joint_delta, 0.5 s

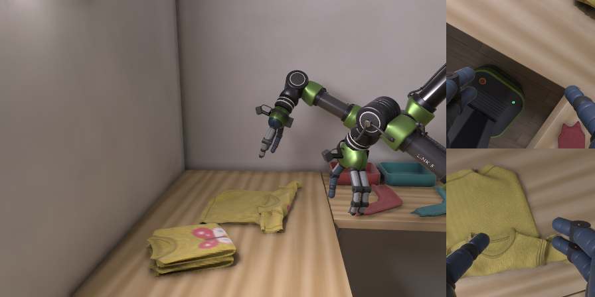R joints 6 31 87 41 -96 95, 710 -219 158, 35 -3 -94, -10 -99 0, 69, tips 0 -44 145, 12 43 146, -12 43 147. L joints -21 -2 126 17 -86 146, 456 57 104, 13 7 -99, 54 -84 1, 100, tips 0 59 146, 12 -58 147, -12 -57 146. Torso joints 578. Base. Camera 444 1049 467, 31 -93 -23, -95 -31 -3

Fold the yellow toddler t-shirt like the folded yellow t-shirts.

R499504498504502489501t500500500i500500500m500500500 L495458541483502519499t500500500i500500500m500500500
